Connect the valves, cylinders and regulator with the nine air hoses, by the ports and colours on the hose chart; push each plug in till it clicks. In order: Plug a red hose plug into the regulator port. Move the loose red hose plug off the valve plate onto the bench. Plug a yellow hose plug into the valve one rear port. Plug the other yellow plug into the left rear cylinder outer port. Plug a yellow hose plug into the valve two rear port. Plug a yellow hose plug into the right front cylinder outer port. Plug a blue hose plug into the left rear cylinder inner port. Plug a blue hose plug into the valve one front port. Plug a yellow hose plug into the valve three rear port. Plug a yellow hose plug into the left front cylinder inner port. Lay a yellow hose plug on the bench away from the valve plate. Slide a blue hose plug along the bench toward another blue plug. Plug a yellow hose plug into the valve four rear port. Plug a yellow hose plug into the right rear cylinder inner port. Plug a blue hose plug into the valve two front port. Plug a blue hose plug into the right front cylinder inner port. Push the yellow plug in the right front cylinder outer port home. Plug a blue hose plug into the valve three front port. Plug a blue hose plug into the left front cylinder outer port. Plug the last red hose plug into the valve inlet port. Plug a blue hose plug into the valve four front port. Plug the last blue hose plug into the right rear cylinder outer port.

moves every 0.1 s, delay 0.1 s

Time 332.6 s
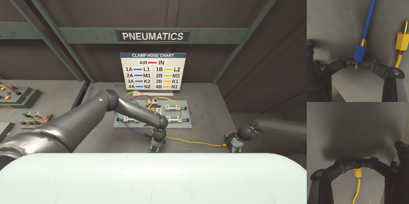C557 R638703284502599485509485402000t500490629i523578645m500507630r477577645e643565259 L508704286497600491537509593000t500507626i523415641m500496628r477413641e451593310 E500557

L499500500501500500500i500505503m500525480
Lt500485489i500504502m500525480
Lt500492494i500498499m500516488r500499499
Lt500504500i500491494m500499498r500492495
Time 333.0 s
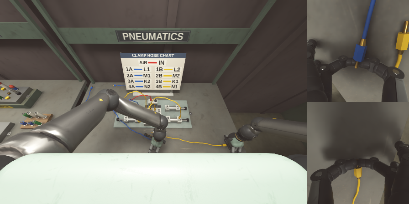C557 R638703284502599485509485402000t500490629i523578645m500507630r477577645e643565260 L508704286496600491537510593000t500507626i523416642m500496628r477415641e451593310 E500557

Lt500512503i500489493m500487502r500489493
Lt500512503i500487491m500486502r500487491
Lt500509502i500490493m500489503r500490492
Li500493494r500493494
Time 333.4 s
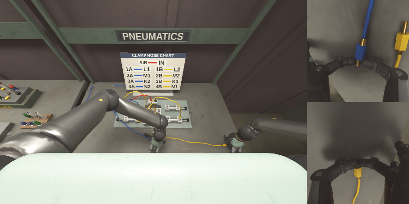C557 R638703284502599485509484402000t500490629i523578645m500507630r477577645e643565259 L508704286497600492537509593014t500517629i523404634m500485630r477403634e451593310 E500557

Li500495496m500498501
hold
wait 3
Lt500497500m500502500
Lt500494500m500505500
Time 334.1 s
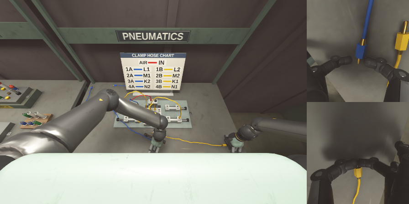C557 R638703284502599485509484402000t500490629i523578645m500507630r477577645e643565259 L508704286497600492537509593019t500520629i523397629m500482631r477398629e451593310 E500557

Lm500505500
Lm500505500
Lt500497500m500505500
Lt500497500m500505500
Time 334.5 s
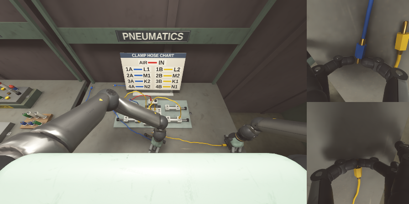C557 R638703284502599485509484402000t500490629i523578645m500507630r477577645e643565259 L508704287497600492537509593009t500514629i523397629m500488631r477398629e451593310 E500557

Lt500496500m500505500
Lt500496500m500505500
Lt500500499m500501499
Lt500493495i500503503m500513491r500502502
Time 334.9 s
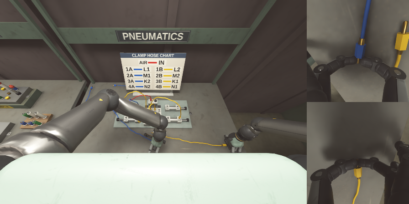C557 R638703284502599485509484402000t500490629i523578645m500507630r477577645e643565259 L508704287497600492537509593002t500512630i523397629m500492632r477398629e451593310 E500557

Lt500486489i500506505m500523481r500504503
Lt500482486i500506505m500527476r500506505
L499498499t500484488i500506505m500524480r500506505
L497494498500501500500t500485490i500506505m500524482r500506505
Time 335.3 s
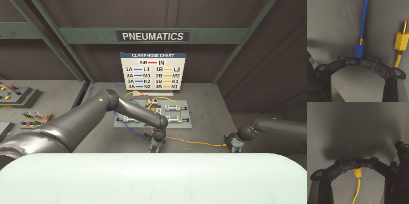C557 R638703284502599485509484402000t500490629i523578645m500507630r477577645e643565259 L508704287497600492537509593000t500510627i523403634m500494629r477402633e451593310 E500557

L492489495500504500500t500487492i500506505m500522485r500507505
L479490489499510501500t500489493m500519487r500507504
L467494483499516501500t500490494i500501501m500517488r500507504
L461497480499519502500t500489493r500506503
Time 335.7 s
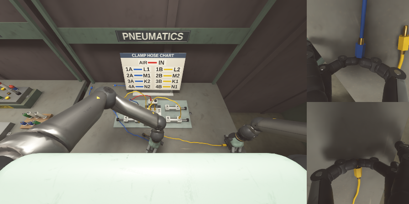C557 R638703284502599485509484402000t500490629i523578645m500507630r477577645e643565259 L502701283495600492546510588000t500510628i523408638m500495630r477411639e448591312 E500557

R501498498 L460499479498519502500
R508499496 L460500478497519502500t500488492m500518486r500502502
R515499493 L460499479497519502500e475504497
R518499492 L459499482498518501500t500487492m500520485r500501501e465511491
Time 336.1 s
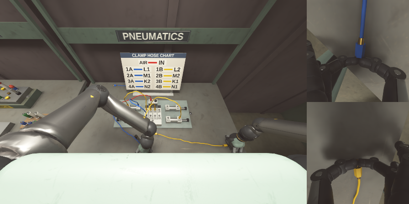C557 R641703283502599485509484402000t500490629i523578645m500507630r477577645e643565259 L486700274490599491569513571000t500510628i523408638m500495630r477414641e440589313 E500557

R518499492 L457500484499516501500e459512488
R516499492 L456501489499514501500t500487491m500521484r500502501e455508486
R518498492 L456501492499512500500t500486490m500522482e450506482
R518499492 L455501494500510500500e447503479
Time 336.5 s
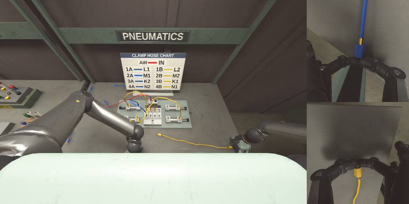C557 R649703280502599485509484402000t500490629i523578645m500507630r477577645e644565257 L467700269487599492584515553000t500510628i523408638m500495630r477416642e423594308 E500557

R516499492 L456501493500510500500i500501500m500523481r500502501e447500475
R509499495 L455501493500510500500e449495474
L455501493500510500500t500485489m500524480r500502501e449492470
L457501494500510500500e449490465
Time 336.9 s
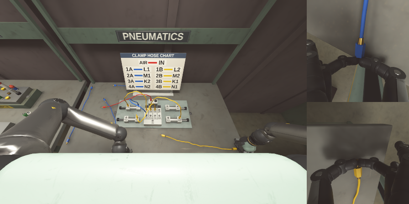C557 R655703278502599485509484402000t500490629i523578645m500507630r477577645e644564256 L448701266486599494591515540000t500510628i523413641m500495630r477418643e400593297 E500557

L456501496500509500500t500484488i500497498m500525478r500502501e452485464
L455501499499508500500e454481461
R500499499 L455500501499507500500t500483487m500526477r500503501e459478461
L454500503500506500500
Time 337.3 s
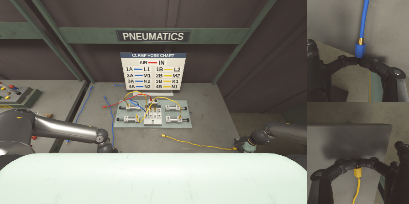C557 R655703278502599485509484402000t500490629i523578645m500507630r477577645e645564256 L427701266485599496595515526000t500510628i523413642m500495630r477420644e375585277 E500557

L456500504500506499500e470475465
L456500505500506499500e474477464
L456500504500506500500
L456499505500505500500
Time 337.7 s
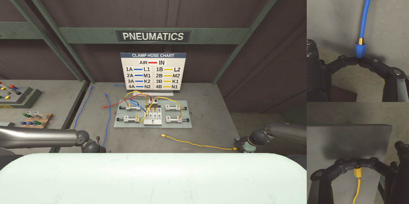C557 R655703278502599485509484402000t500490629i523578645m500507630r477577645e645564256 L410701268485599497597515519000t500510628i523413641m500495630r477422645e366577266 E500557

L456499507500505500500
L457499510500505500500
L461500511500504500500
L474505508500503500500
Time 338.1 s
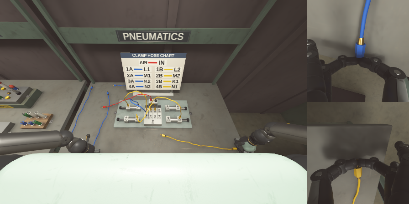C557 R655703278502599485509484402000t500490629i523578645m500507630r477577645e645564256 L391701272485599498598515511000t500510628i523413641m500494630r477422645e360569256 E500557

L486508504
L495506501
hold
hold
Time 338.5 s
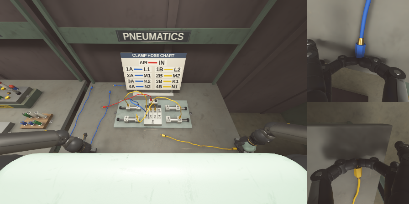C557 R655703278502599485509484402000t500490629i523578645m500507630r477577645e645564256 L385704274485599499598515509000t500510628i523413641m500494630r477422645e360568254 E500557

hold
L500500499
R499499499t500516489m500472473 L501500499
R498499498 L501500498
hold
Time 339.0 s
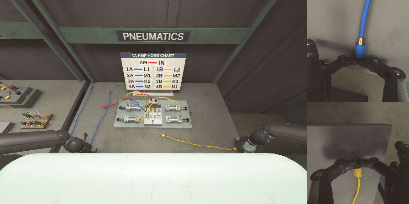C557 R655703278502599485509484402000t500490629i523578645m500507630r477577645e645564256 L386704274485599499598515509000t500510628i523413641m500494630r477422645e360568255 E500557

hold
Rm500473475 Lt500484488m500526478r500501501
Rt500508495m500485489 Lt500492495i500499500m500514491
Rt500499500m500499500 Lt500501500m500501500r500500499
Rm500501500 Lm500500501r500500499
Li500500501m500499500
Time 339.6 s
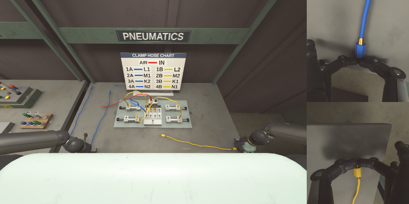C557 R655703278502599485509484402000t500490629i523578645m500506630r477577645e645564256 L386703274485599499598515509000t500511628i523413641m500494630r477422645e360568254 E500557

Rt500499500m500501500 L500501500t500501500i500502501r500499500
Rt500498500m500502500 Lt500502500i500501501m500498500
Rt500495500i500505498m500506500r500505498 Lt500506500i500498499m500494500r500497499
Rt500492500i500513493m500509500r500515492 Lt500511500i500494496m500488500r500489494
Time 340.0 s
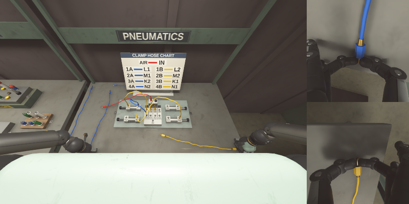C557 R655703278502599485509484402001t500489629i523578645m500508631r477577645e645564256 L386704274485599498598515509001t500512628i523416643m500493630r477421644e360568255 E500557

Ri500514492m500509500r500517491 Li500490493m500488500r500486492
Ri500513491r500515490 Lt500505500i500487490m500493500r500483489
Ri500512491m500503500r500511492 Lt500501500i500489491m500498500r500487491
Ri500510492r500504496 Lt500499501i500492494r500490493
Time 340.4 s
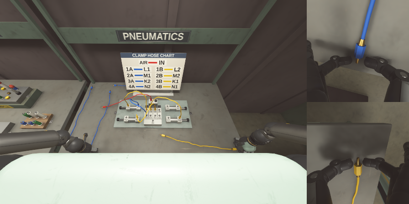C557 R655703278502599485509484402018t500482629i523591638m500517631r477595636e645564256 L386704274485599498598515509022t500521628i523406636m500481630r477408637e360568255 E500557

Ri500508495r500507494 Li500496496r500495496
Li500498498r500497498
L499500499i500498498
hold
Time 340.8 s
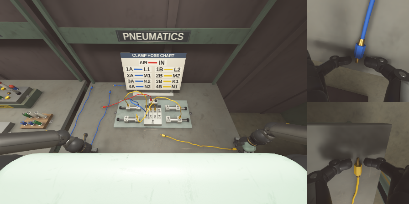C557 R655703278502599485509484402020t500481629i523602629m500518631r477602630e645564256 L386704274485599499598515509021t500520629i523400632m500481630r477398630e360568255 E500557

R500493499 L499493499
R500482499 L499483499
R500475499 L499476499
R500473499 L500474499
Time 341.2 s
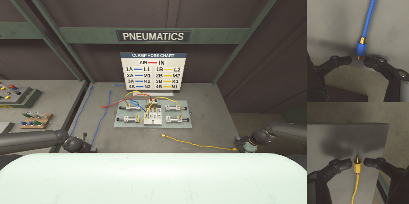C557 R655700277502599484509484402020t500480629i523602629m500518631r477603629e646562253 L386700273485599498598515509021t500520629i523399631m500481630r477397629e359566252 E500557

R499480499 L500481499
R499491499 L500491500
hold
hold
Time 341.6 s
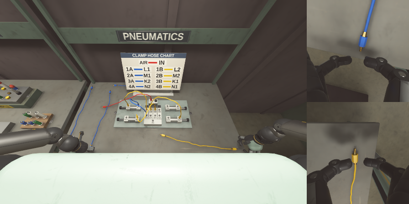C557 R655692278502599485509485402020t500480629i523602629m500518631r477603629e647558248 L386692274485599499598515509021t500520629i523399631m500481630r477397629e358562248 E500557

hold
hold
R500499498
hold
